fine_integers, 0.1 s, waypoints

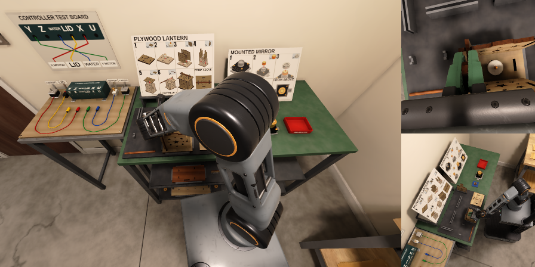R 479 226 162, 69 -10 -72, -14 -99 0, 6. Camera 12 152 679, 59 -12 -80, -20 -98 0
47890,22553,16197,28562,-2006,11586,592

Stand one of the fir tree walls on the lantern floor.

47900,22554,16181,28566,-1999,11584,2592
